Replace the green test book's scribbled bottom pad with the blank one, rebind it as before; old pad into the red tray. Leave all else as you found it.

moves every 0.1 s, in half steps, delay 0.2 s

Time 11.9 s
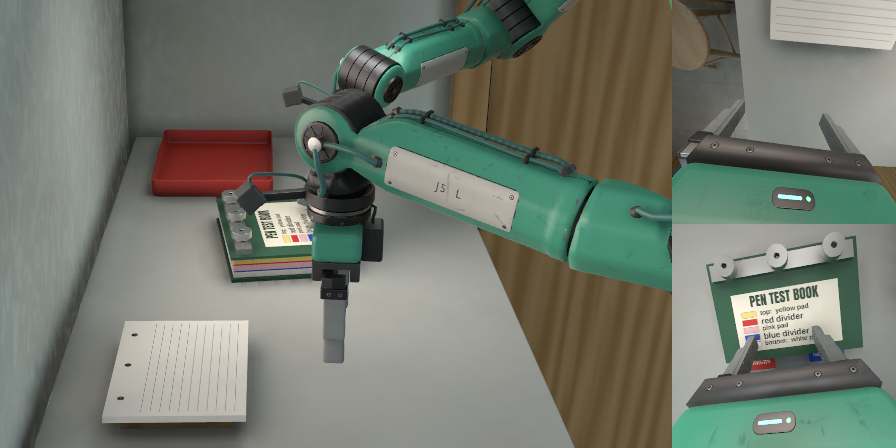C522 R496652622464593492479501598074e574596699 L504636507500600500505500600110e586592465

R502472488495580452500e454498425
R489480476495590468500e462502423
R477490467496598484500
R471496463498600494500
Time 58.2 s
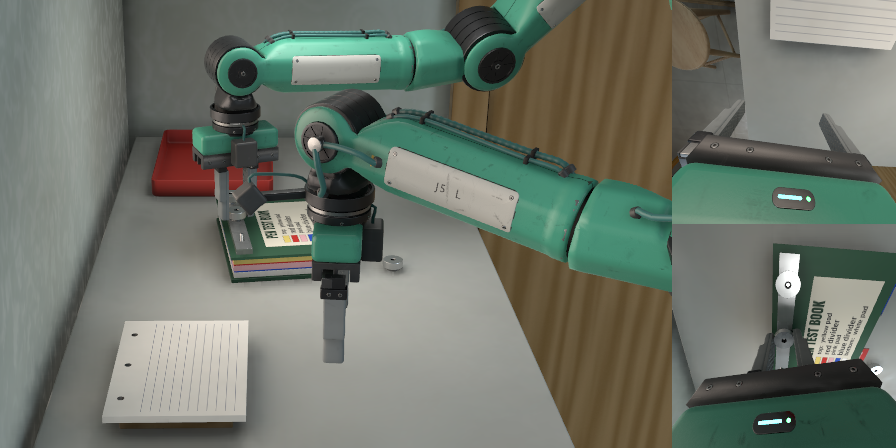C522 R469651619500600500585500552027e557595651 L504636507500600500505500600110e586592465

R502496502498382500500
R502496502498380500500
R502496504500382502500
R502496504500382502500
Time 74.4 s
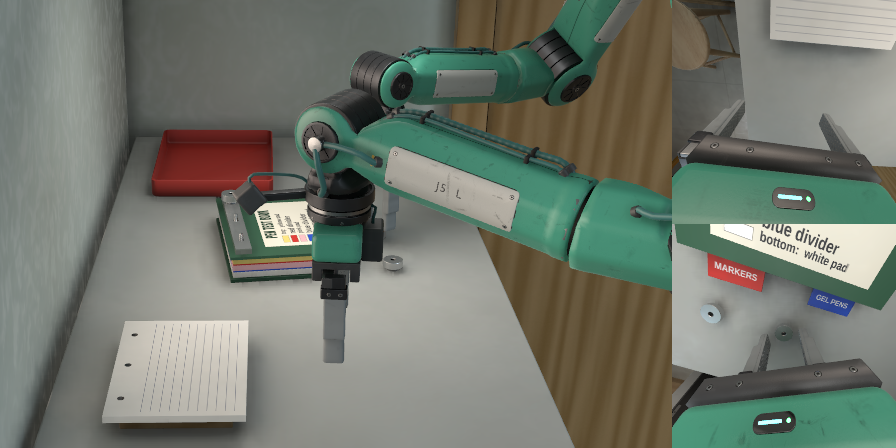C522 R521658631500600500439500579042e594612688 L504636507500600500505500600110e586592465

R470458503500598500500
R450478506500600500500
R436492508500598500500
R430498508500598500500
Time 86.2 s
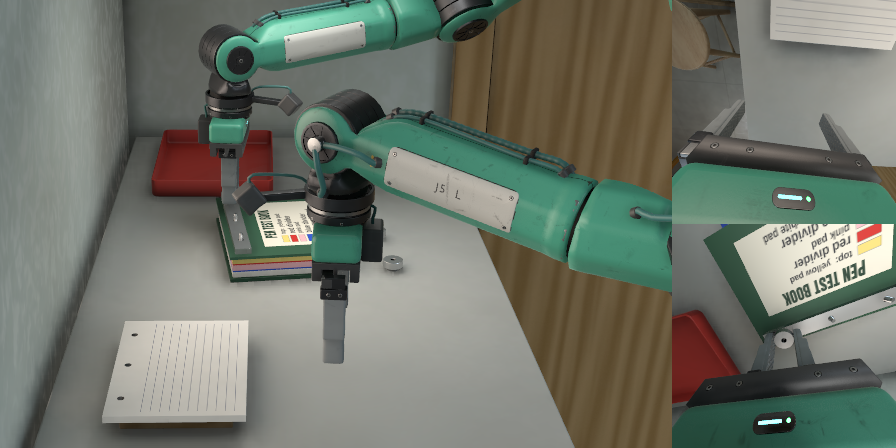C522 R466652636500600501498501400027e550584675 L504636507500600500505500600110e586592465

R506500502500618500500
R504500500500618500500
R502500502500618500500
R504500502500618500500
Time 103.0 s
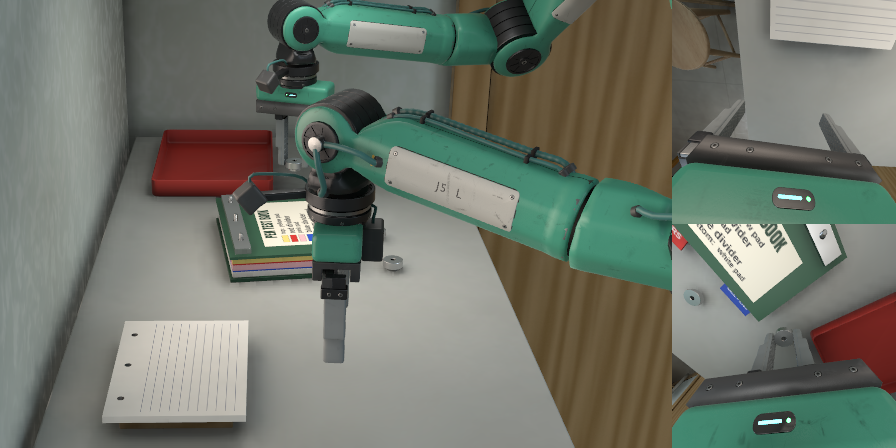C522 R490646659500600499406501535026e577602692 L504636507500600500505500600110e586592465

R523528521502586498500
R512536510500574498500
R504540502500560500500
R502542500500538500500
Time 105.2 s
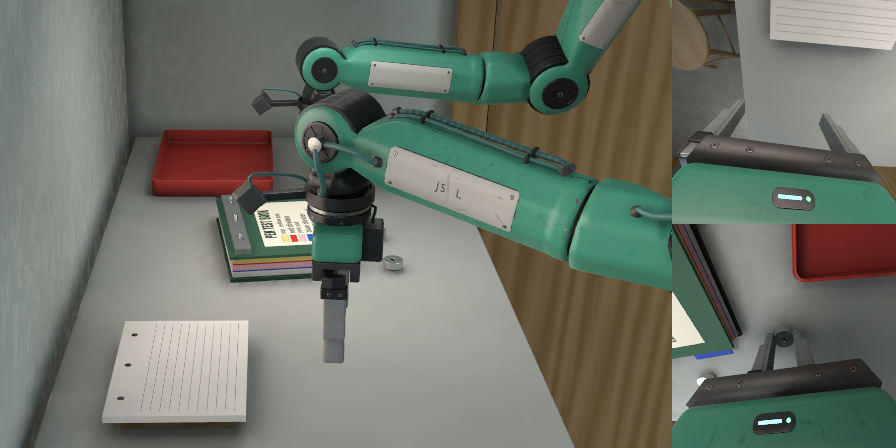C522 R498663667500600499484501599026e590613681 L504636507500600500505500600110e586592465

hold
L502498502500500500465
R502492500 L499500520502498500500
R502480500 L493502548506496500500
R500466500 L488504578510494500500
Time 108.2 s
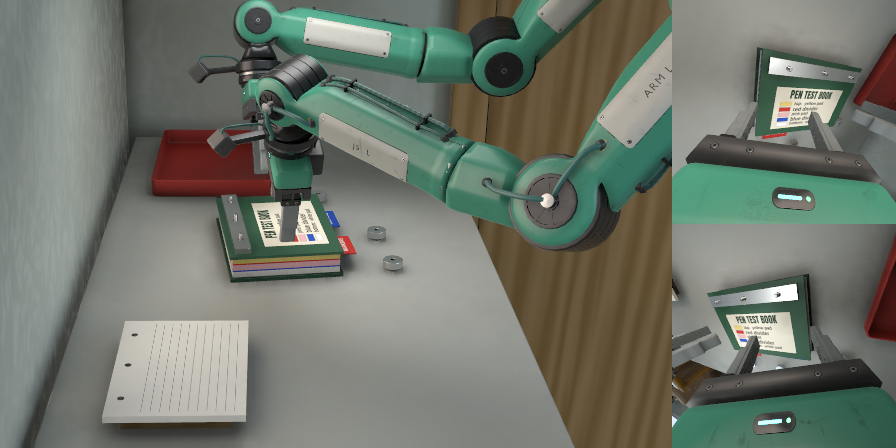C522 R478643642508592461484540590075e567602667 L486643601493592539483461590075e565606527

R502534494 L498532498500502502500
R504542492502500502500 L498538500
R502538492 L498536500
R502532494 L500530502
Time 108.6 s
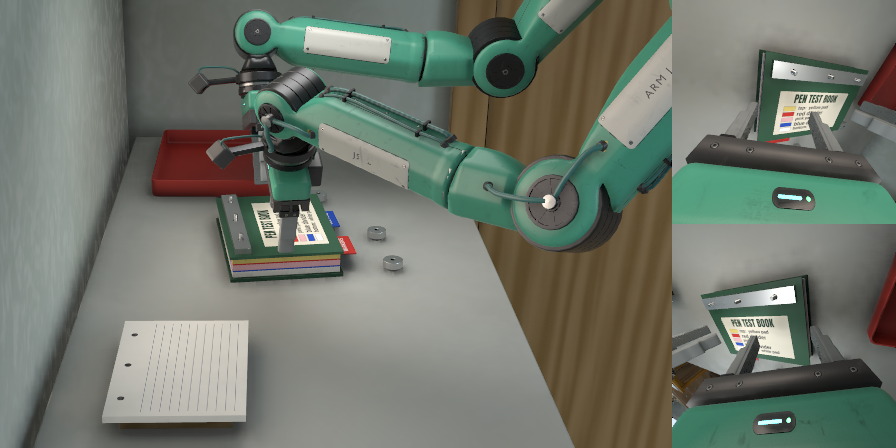C522 R478648642508592461484540590075e567602666 L485648601493592539484461591075e566607527

R502524494 L502524502
R504514488 L500512510
R507502480 L499502518
R507498478 L497496520
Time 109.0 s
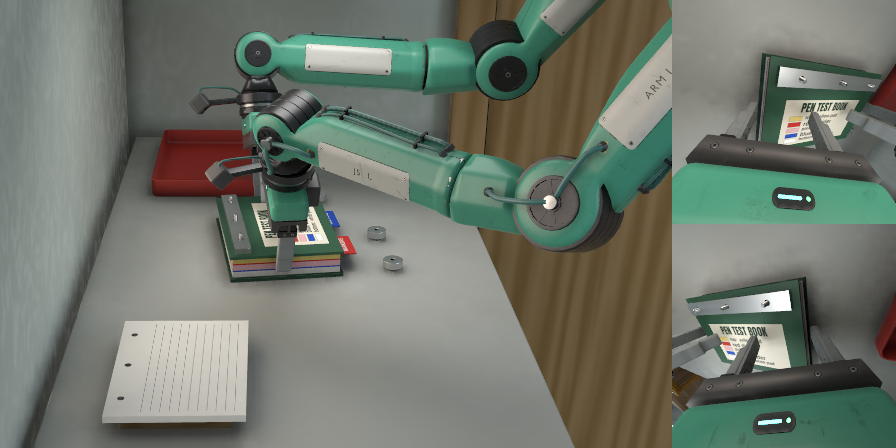C522 R478655640507592462483539591075e568603665 L485655602493592539484461591075e567607529

R507498480 L497498518
R505498480 L499496518
hold
hold
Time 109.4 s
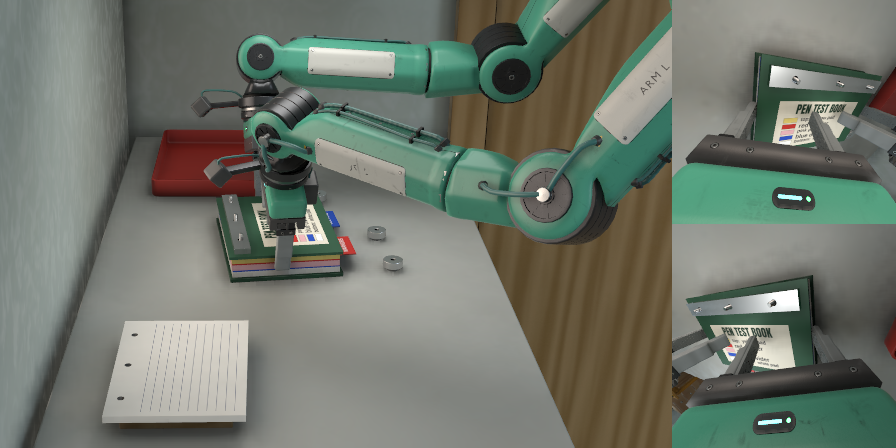C522 R479656638506593463483537591078e569604664 L484655604493593537483463591077e565606531

hold
R505480482 L500478516
R505462482 L500460516
R505450482 L502446516e488490498
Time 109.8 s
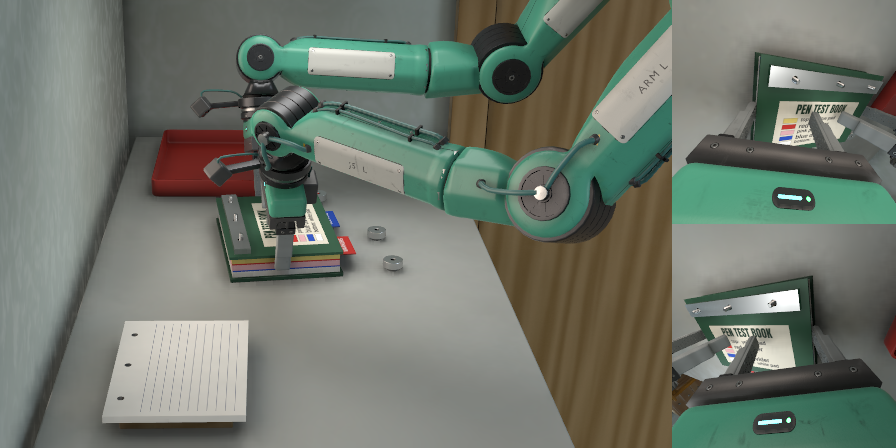C522 R479656638506593464483536592078e569604664 L484655604493593536483464592077e565606532

R507448482 L502442516e486490498
R507452482 L502446516
R505458482 L502454516
R505474482 L502468516
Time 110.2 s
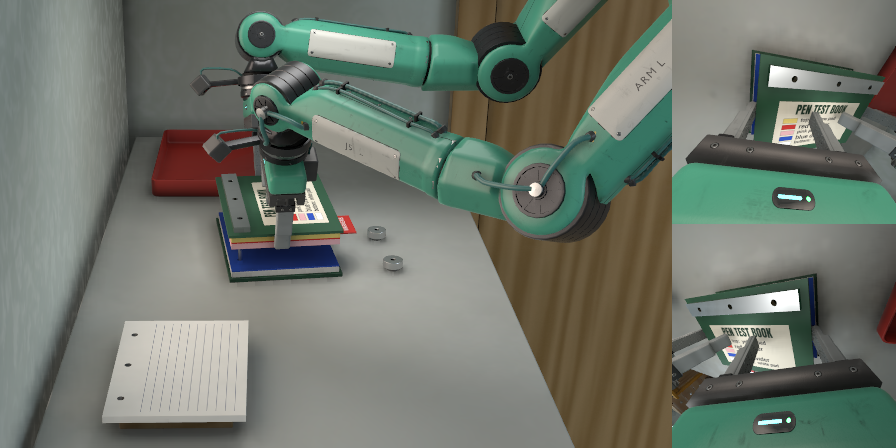C522 R479646638506593465484536592078e568604664 L484646604493593535483464592078e563605530

R505488482
hold
hold
R513494456 L510492488
R522494427 L519492459
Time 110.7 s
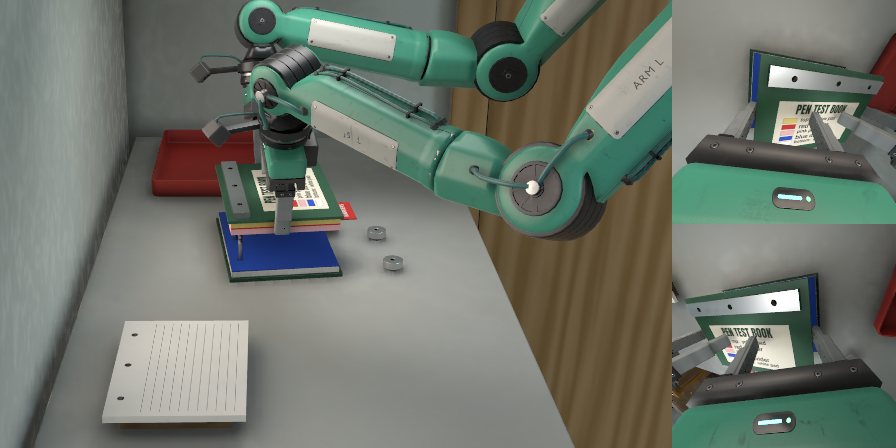C522 R479642638506593465484536592078e568603665 L484642604493593535483464592078e562604530

R531496399 L528492433
R536496383 L533490417
R538496377 L535492411
R538496377 L535494411506500500500
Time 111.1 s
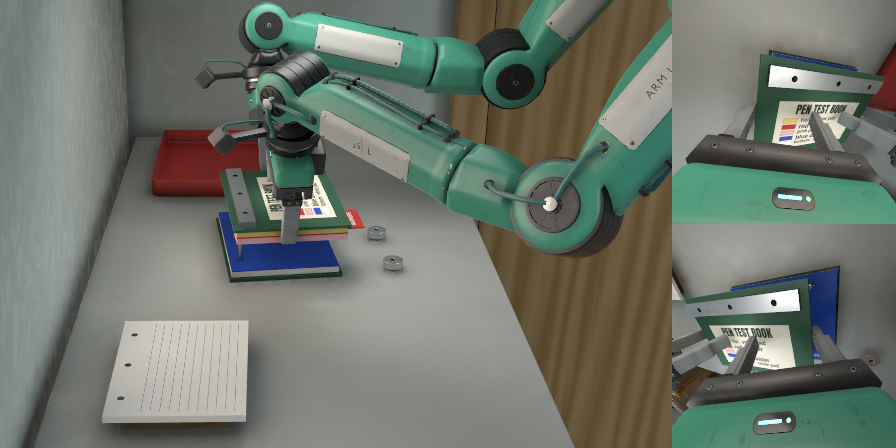C522 R481642630506593464484536592078e570606659 L487642596493593536483464592077e567607521

R536496379 L533494413
R538496379492496498500 L533494413
R538494379 L535494411
R538494379492498500500e510498446 L535496413508498502500
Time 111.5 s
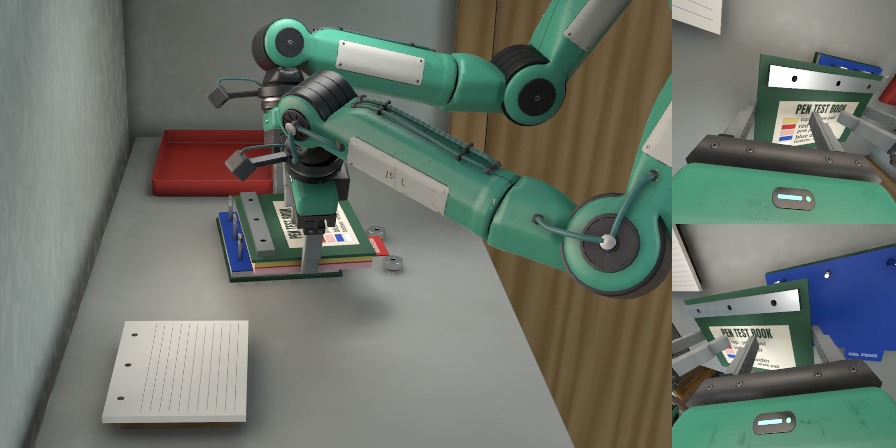C522 R489643605506593465484536592078e574608648 L495642571493593535483464592078e576609504

R538500381e507496458 L535500413
R535510391e501494470 L530508423
R526534419e496496486 L522534451
R516554450e500500492 L512556484
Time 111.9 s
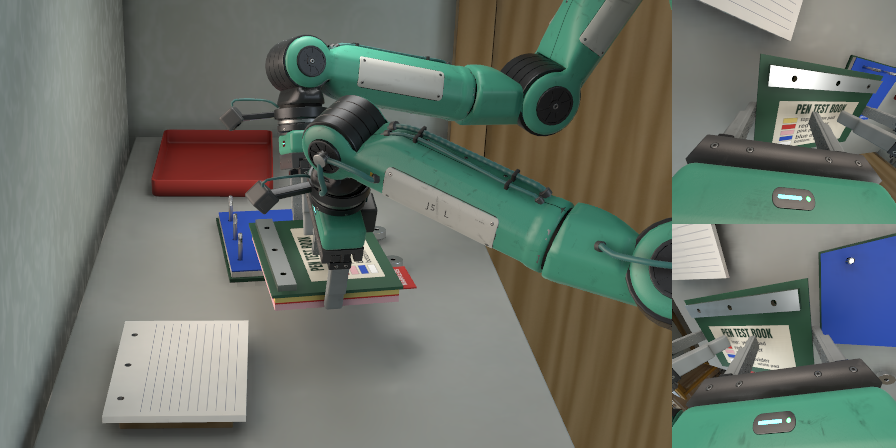C522 R496643582507593465483536592078e577609638 L502643549493593536482463591078e588609488

R511554474 L506554506
R509542482 L502542514
R506530484 L502530516
R506520484 L501522518
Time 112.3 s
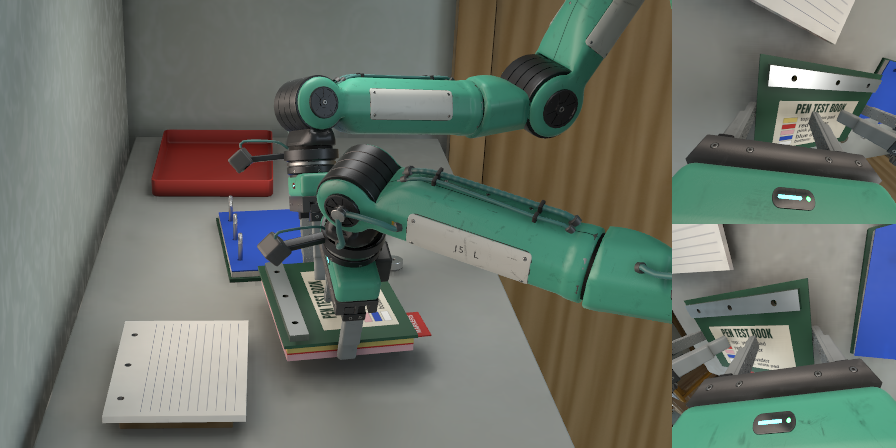C522 R499654573507593464483536591078e577609637 L505653539493593536482464591078e595609483

R506508486 L501508518
hold
L501496518
hold
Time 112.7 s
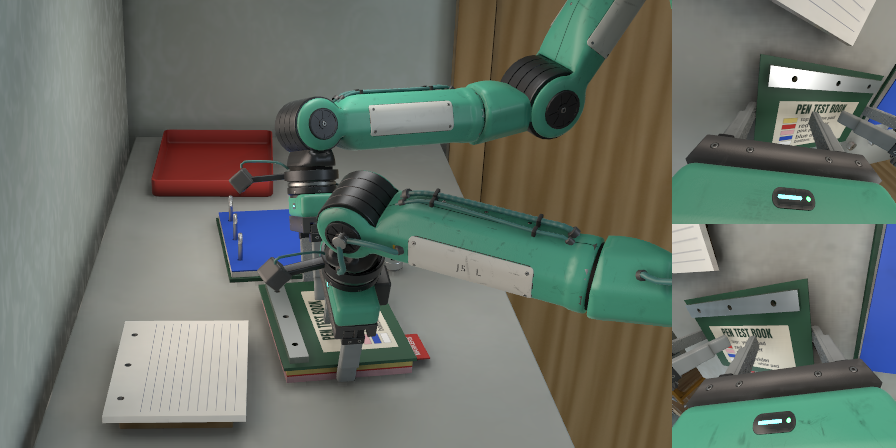C522 R499659573507593464482537591078e578609637 L505659539493593536482464591077e596610484

hold
R504498496 L502496508
R502498506 L504496498
R500496516 L506494488
R499492524 L507492480502500500500
R499478518 L504478486
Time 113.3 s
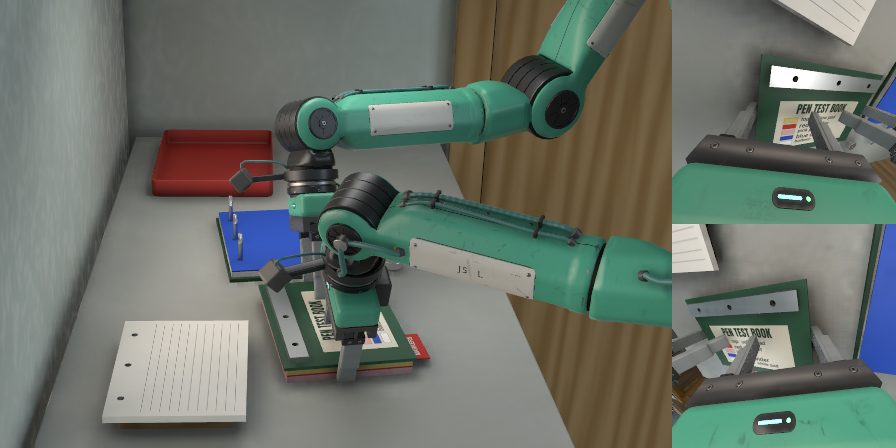C522 R499659573507593463482538591075e578609637 L505659539492593537483462591075e596610484

R502462508 L502462496
R502448502 L502450500
R502442506502498500503 L500444502498500502503
R503446534506500500500 L488440510490496512500
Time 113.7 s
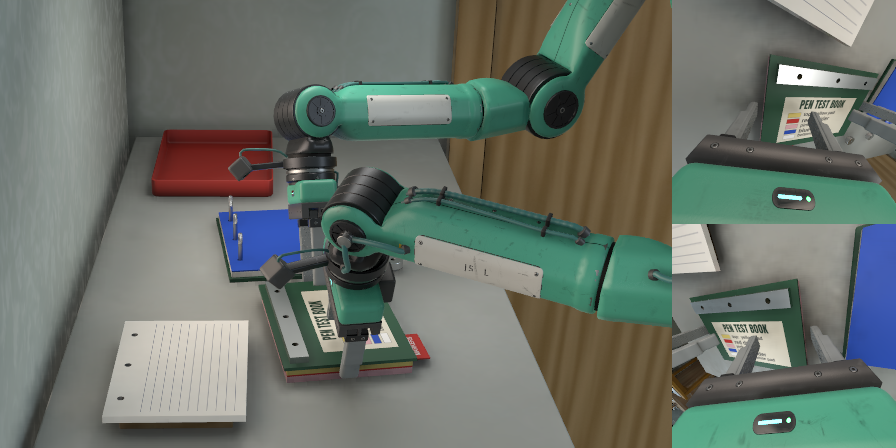C522 R499655576507592461482539590075e578610639 L506655536492592538482461591075e597608481

R506458568512500502500 L474440515479494521500
R509478600518500505500 L459450523471492531500
R510492616522500505500 L451464527467490537500
R512500622524502503500 L455472527467492537500
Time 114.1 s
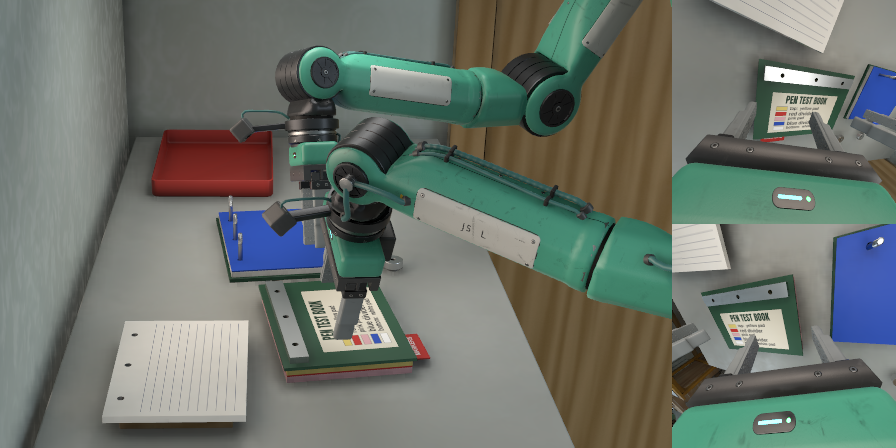C522 R499645581507593465482536592078e578610643 L504644536486594533483465592078e594607480

R512500622526502503500 L463476521471492531500
R512500620526500505500 L480484511483496520500
R510500620524500505500
R511512614520502503500 L502498500
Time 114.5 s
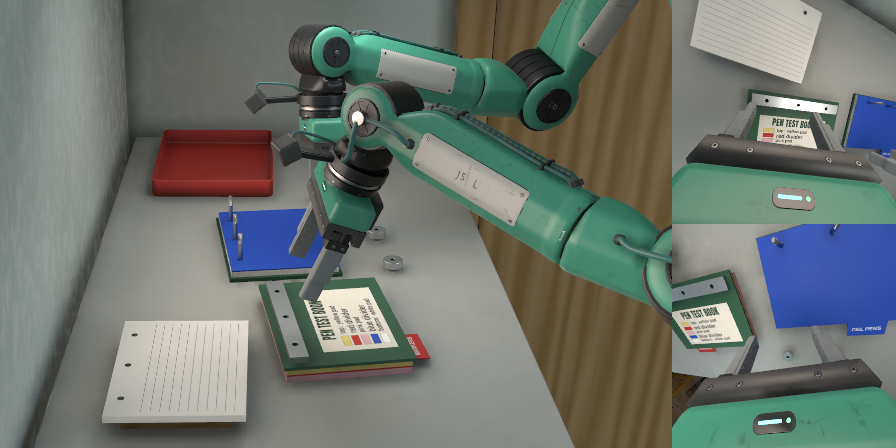C522 R501644609503598483482517597078e580612658 L493636542459591505483486598078e589608485

R511524604518502503500
R508534574
R505536546
R505524520
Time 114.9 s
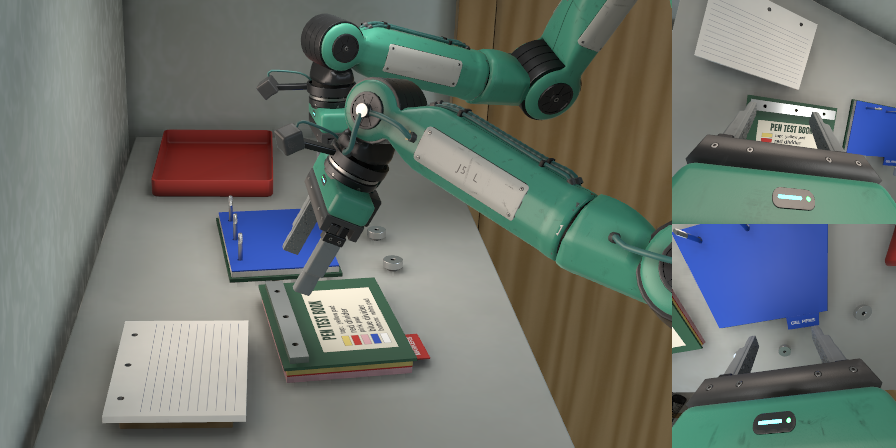C522 R503647634500600499482501598078e585612674 L492636542456590503483488598078e588608486

hold
hold
hold
hold
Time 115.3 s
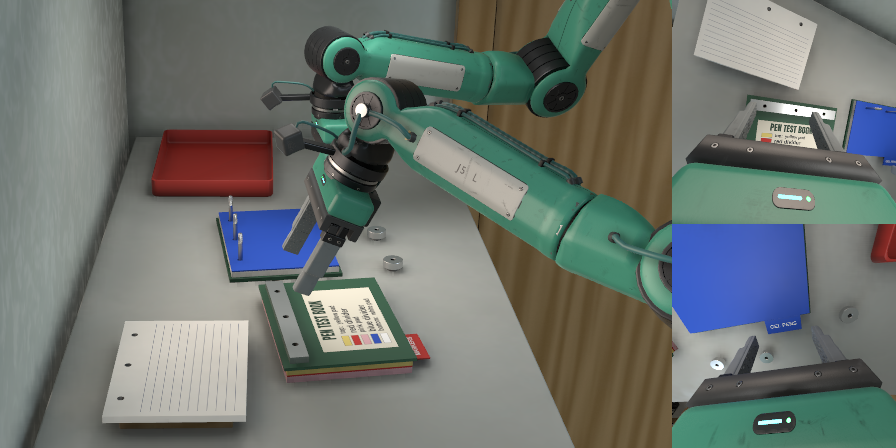C522 R503652640500600500482500598078e588613677 L492636542456590503483488598078e588608486

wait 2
L502498502
R500498498
hold
R502498500
hold
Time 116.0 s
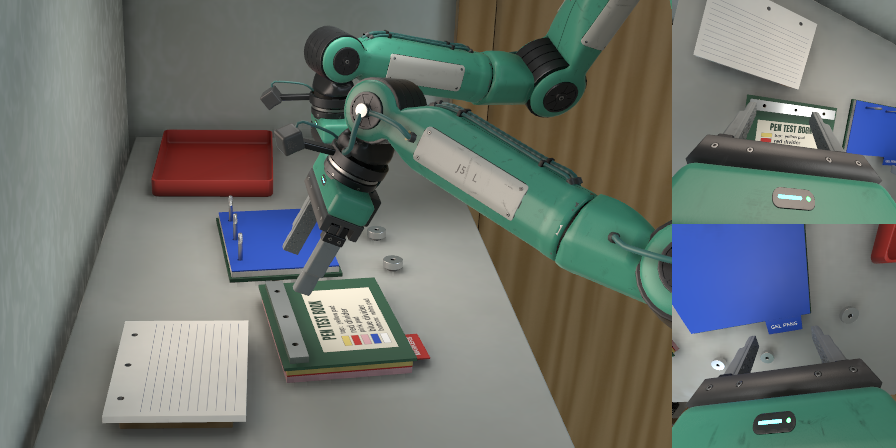C522 R503652640500600500482500598078e587613677 L492636542456590504483488598078e588608486

R502506502
R502522502502500500500
R502532502
R502532500
R500528500
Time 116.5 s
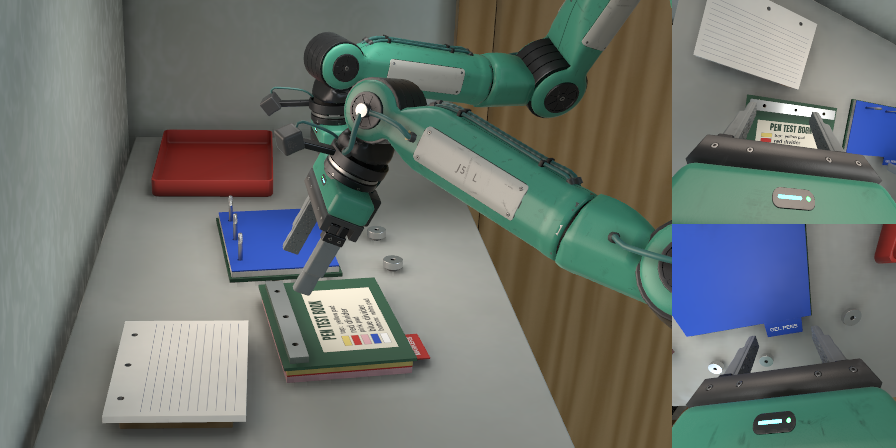C522 R503654640500600500482500598078e588613677 L492636543456590504483488598078e588608486

R502526500
R502518500
hold
hold
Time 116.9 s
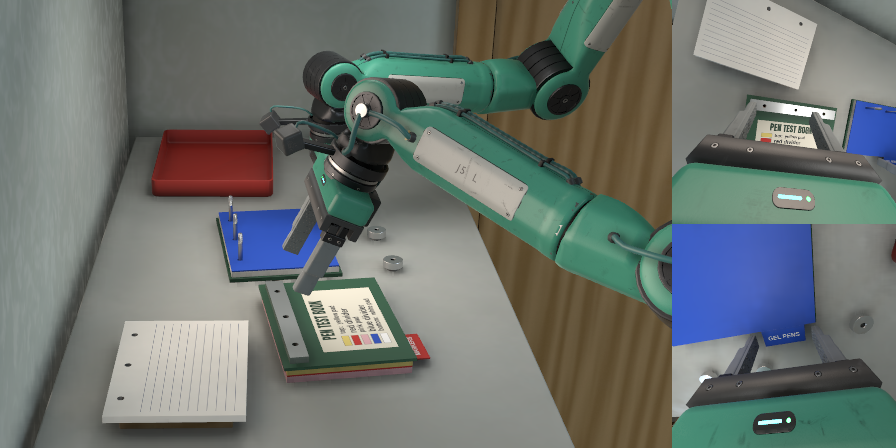C522 R503662640500600501482499598078e588614676 L492636542456590504483488598078e588608486

R502498500500500500475
hold
hold
hold
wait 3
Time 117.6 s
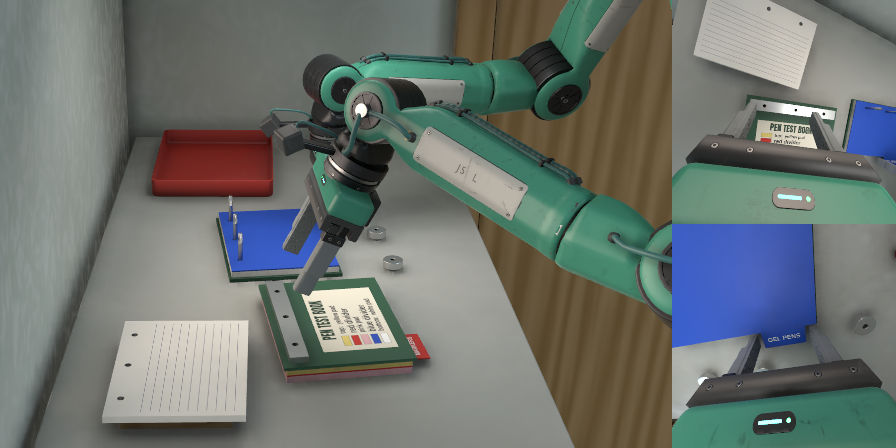C522 R503662640500600501482499598061e589614676 L492636542456590504483488598078e588608486

hold
R502480502500500500491
R502462502
R502452500
R502450500
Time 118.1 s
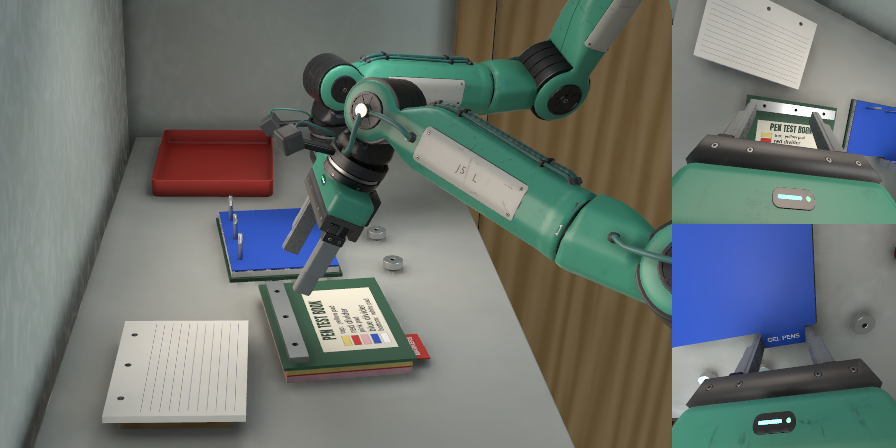C522 R503661640500600501482499598059e588614676 L492636542456590504483488598078e588608486

R502454500
R502462500
R502478500
hold
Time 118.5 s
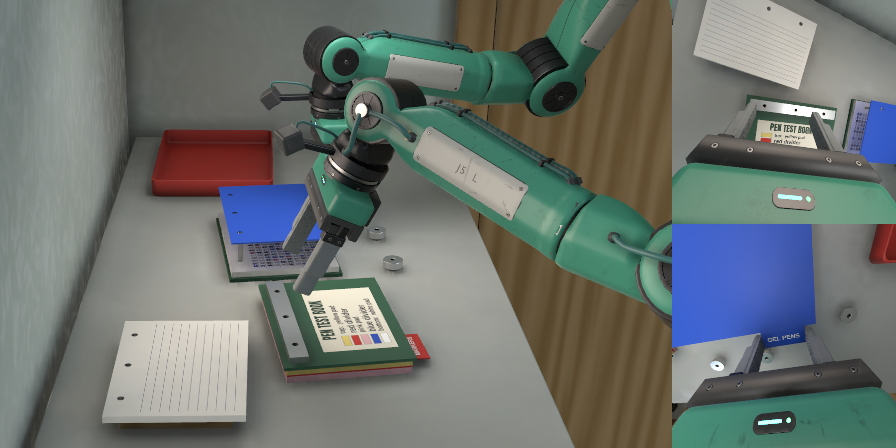C522 R503651640500600501482499598059e587613677 L492636542456590504483488598078e588608486

hold
R502498500
hold
R506498488
R517498467498500502500
R528498443
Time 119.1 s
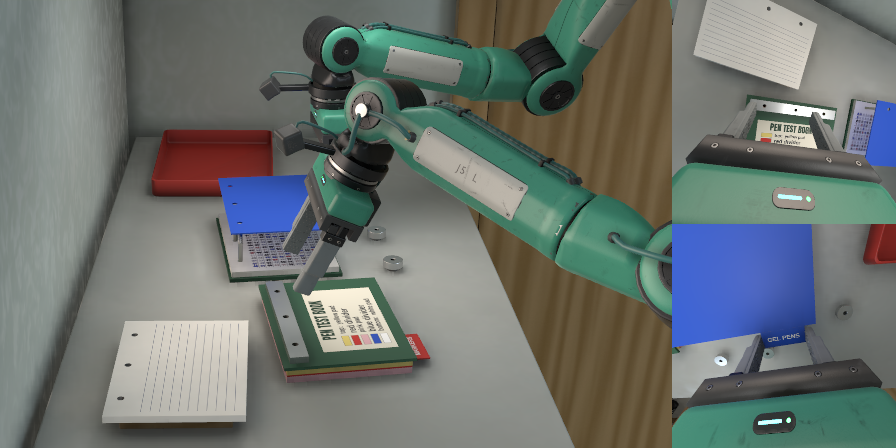C522 R503648640500600501482499598059e586612677 L492636542456590504483488598078e588608486

R534498423
R539498413
R541500407500498500500
R541500409
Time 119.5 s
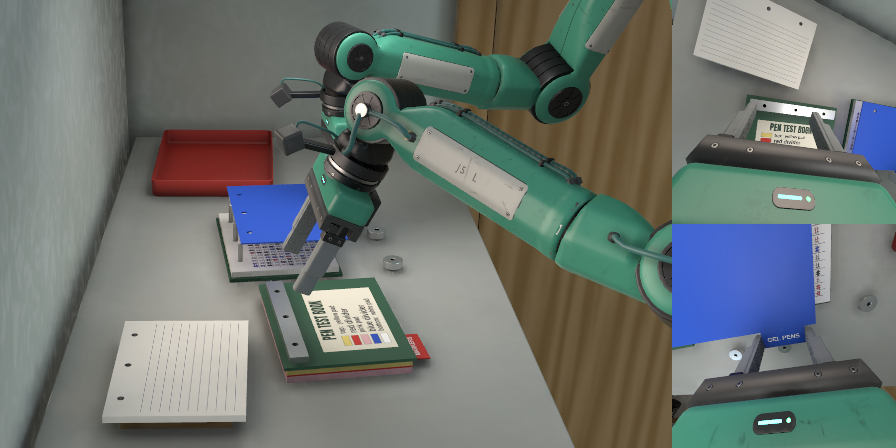C522 R507648631500600500482500598059e588614671 L492636543456590503483488598078e588608486

R541498409
R541500411
R541500411
R541500409
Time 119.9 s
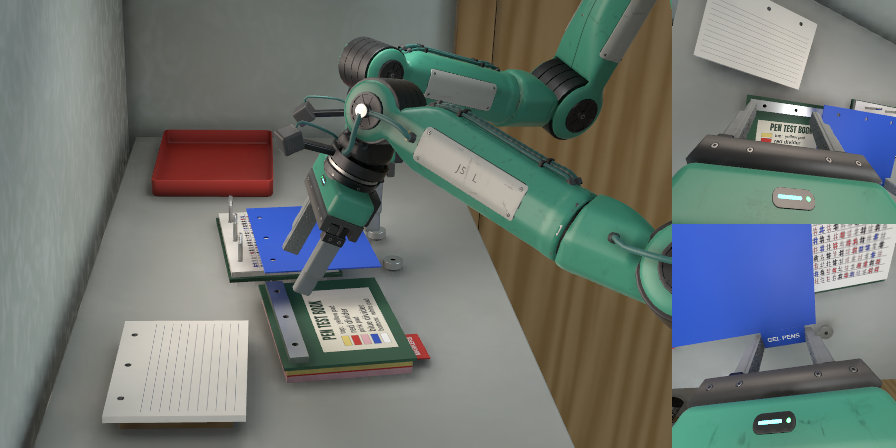C522 R517648608500600501482499598059e591617660 L492636542456590504483488598078e588608486

R541498409
R539504417
R536514427
R526526449
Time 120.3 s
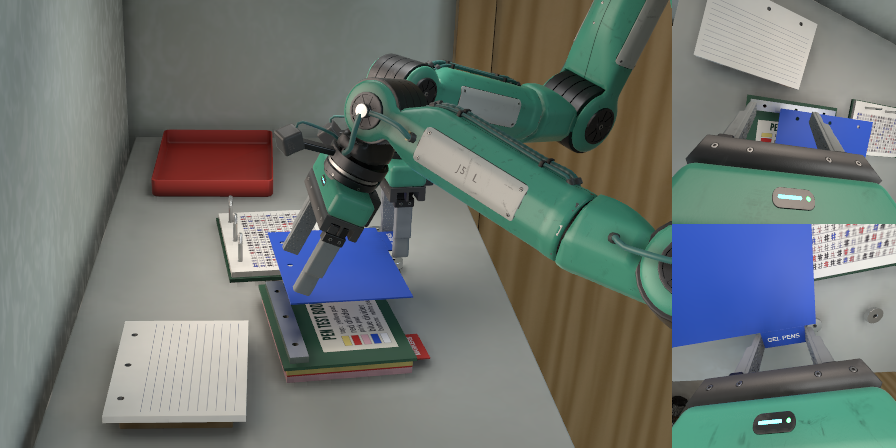C522 R526649588500600501482499598059e593618647 L492636542456590504483488598078e588608486

R513540478500498502500
R504542496
R502534502
R502520502498500500500
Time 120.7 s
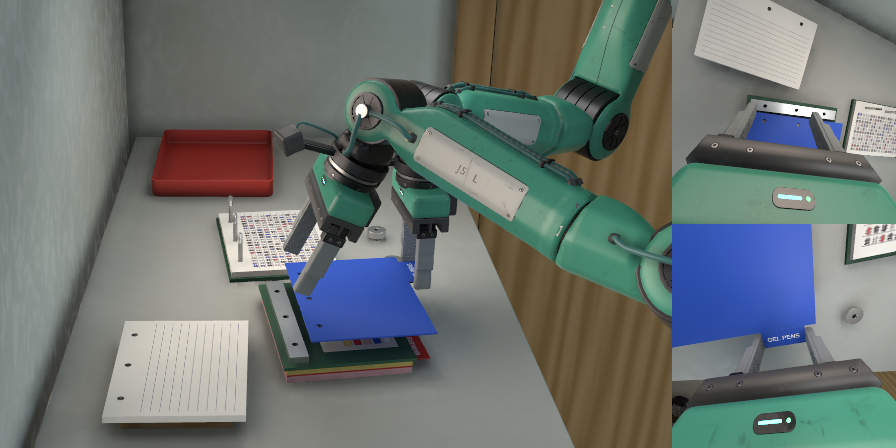C522 R531654577499600501481499598059e596618640 L492636542456590504483488598078e588608486

R502506502
hold
hold
hold
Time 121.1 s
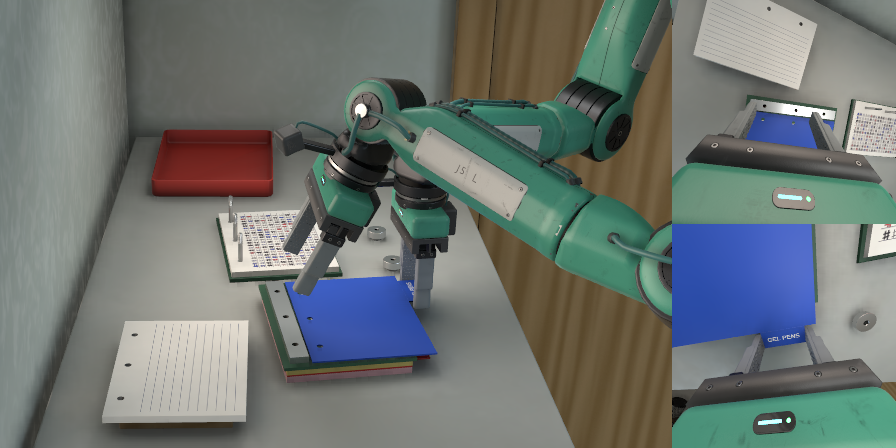C522 R531660577500600500481499598059e597619641 L492636542456590504483488598078e588608486

hold
hold
R502498504
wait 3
R502498500500500500513
hold
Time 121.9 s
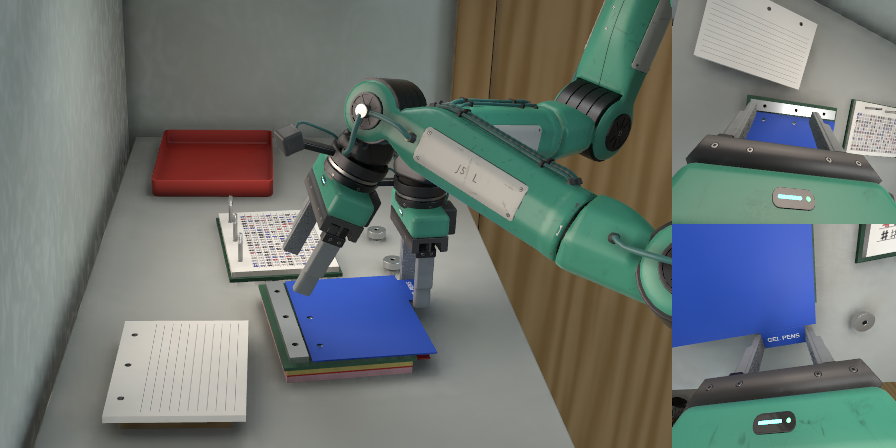C522 R531660577500600500481499598059e597619641 L492636542456590504483488598078e588608486

hold
hold
R502486502 L502500508500498500472
R502462502 L501502522
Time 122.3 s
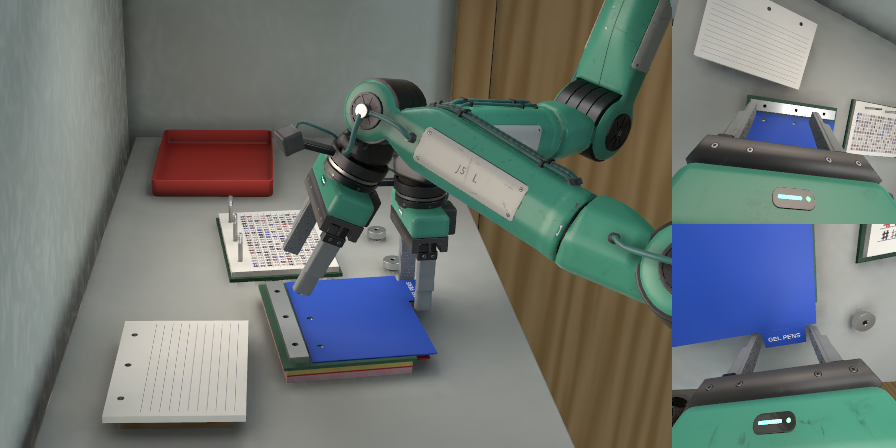C522 R531660577500600501481499598072e597619641 L492636542456590504483488598078e588608486

R500440504500500502532 L501502538
R496428508e478492501 L500502552502502500500
R481438527498500506500 L498504560
R458464557496502512500 L498506568502500502500
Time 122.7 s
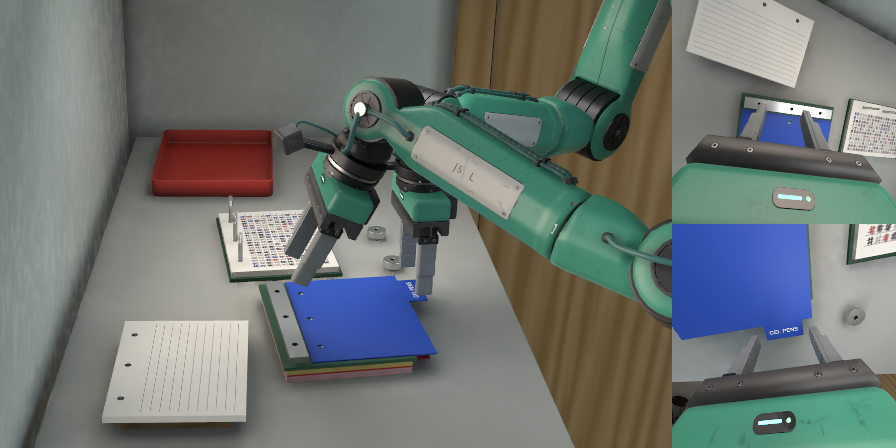C522 R531652577499600501481499598073e596618640 L492636546456590503482488598050e587609489

R442486580494502516500 L500508574502500502500
R435494588491500518500 L500508576504500500500
R433496590491502518500 L498506574
R433498588493502518500 L498506570502500502500e481504547
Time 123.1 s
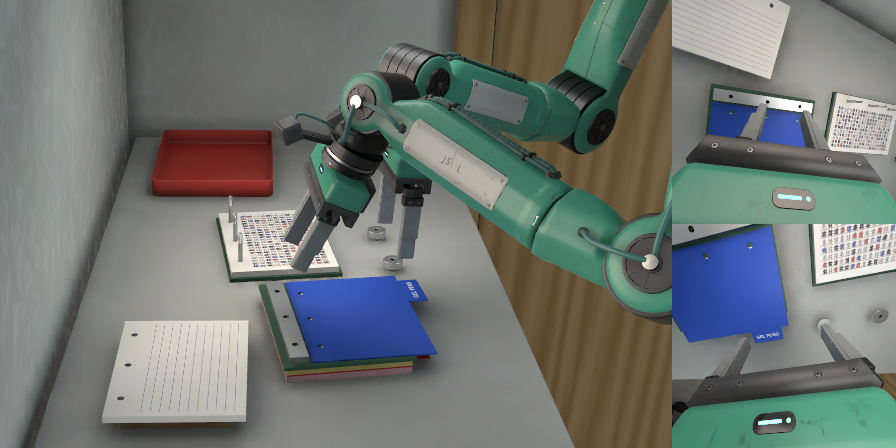C522 R522644588491600498482501598104e593618649 L491638561456590505483486597050e584612499

R431496588493502520500 L500508572504500502500e482502549
R431496588493502520500 L500508572e484502554
R433496588493500520500 L500508574e484502556
R435498588493500520500 L498508572502500500500e484500554
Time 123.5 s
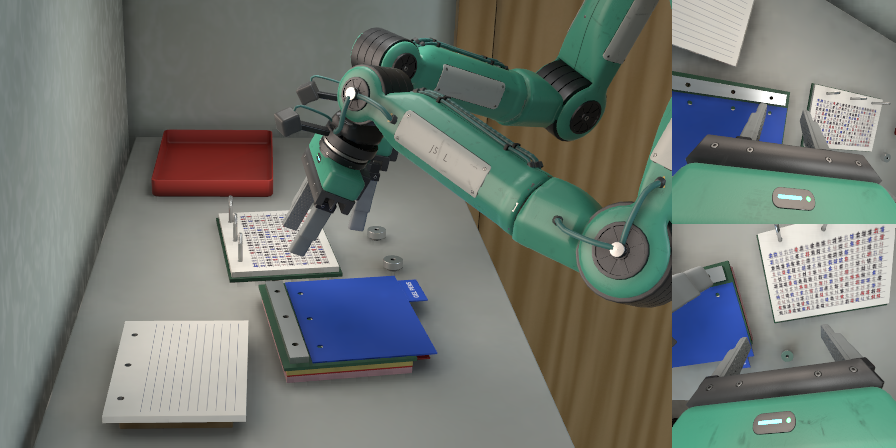C522 R507644607478597492482504598104e592617663 L490641577456589507483483597050e580613511

R435500586491502518500 L500512566504500500500
R437504582494502516500 L500516554
R450510569496500512500 L501518542
R464518549 L501516528
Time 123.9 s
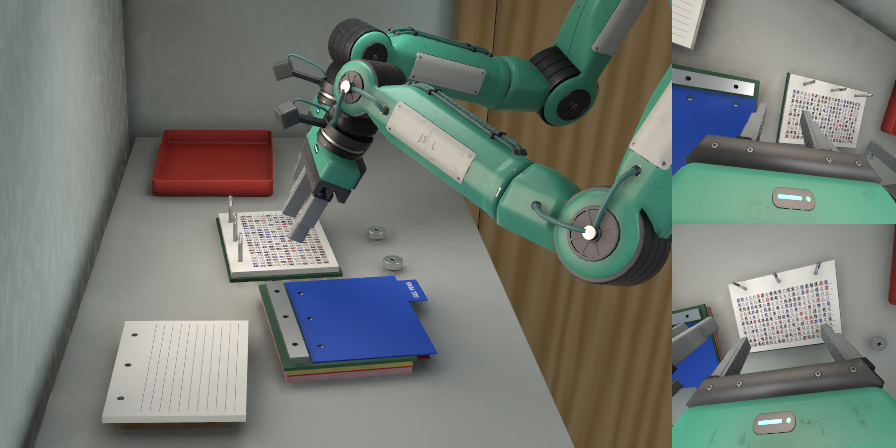C522 R492644626465593486482508598104e591615675 L489643592456589509482482597050e577613522

R481516527 L502510516
R494508510
hold
hold
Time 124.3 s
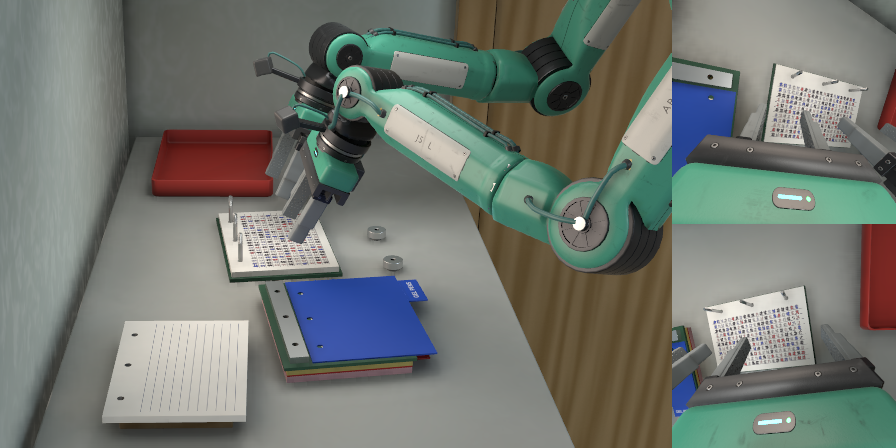C522 R483647637460590484482509598104e590613680 L489647599456589509482481597050e577613528

hold
hold
R502498498
R502498496 L500498496
R502498494
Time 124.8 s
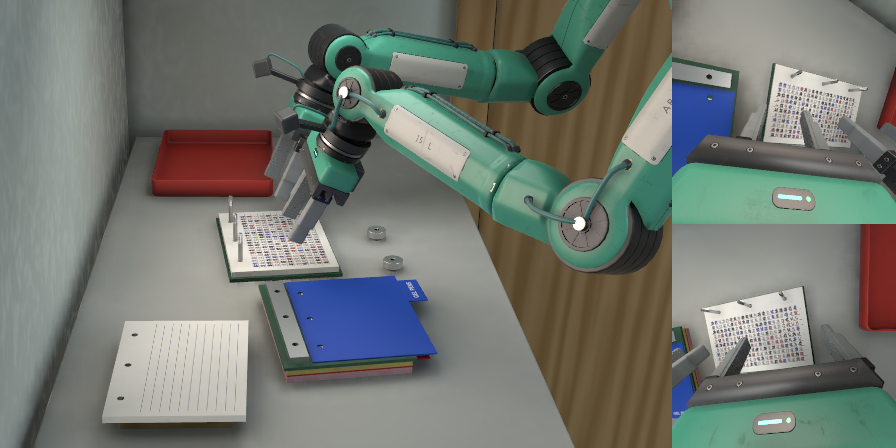C522 R483648638460590484482509598104e590613680 L489647599455589509483481597050e577613528

L502498498
hold
hold
R494516496 L494516500
R488534492500502502500 L484536500
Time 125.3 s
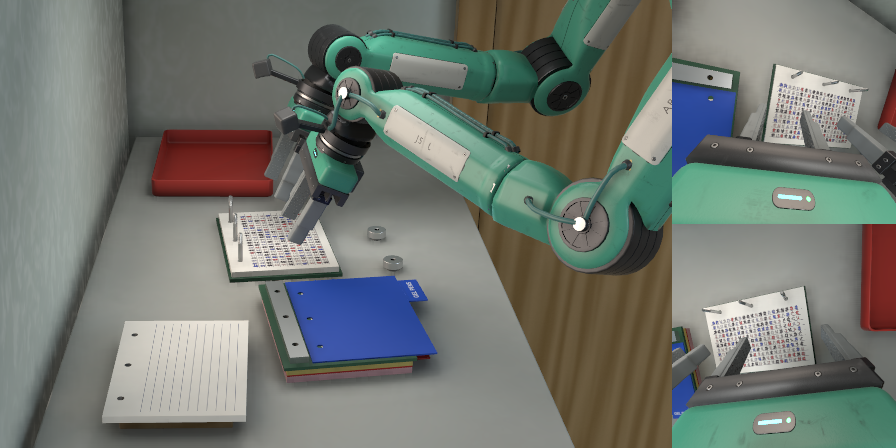C522 R483648637460590485482509598104e590613680 L489647599455589509483481597050e577613528

R486542490 L482544501
R488542492 L486542502
R492534496 L492534500
R500526496 L498526500
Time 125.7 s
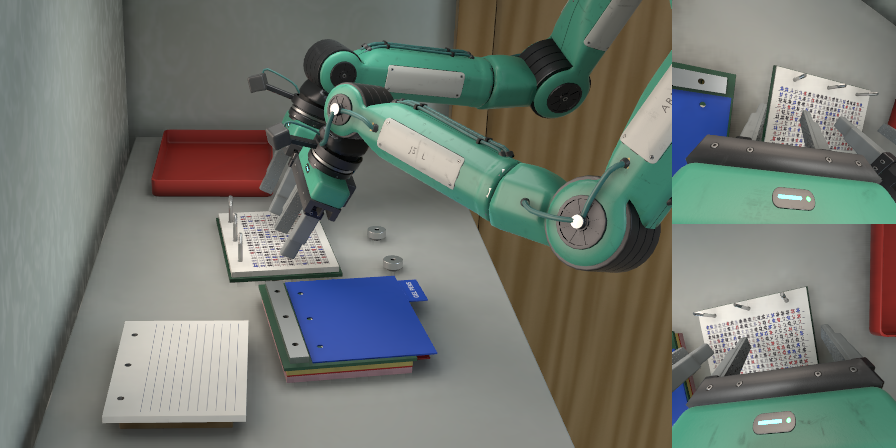C522 R481653636460590485483509598104e589613677 L486652599456589509482481597050e576613529

R504514490 L502514508
R504504484 L502504512
R504498484 L500498516502500502500
R504498484 L500498516
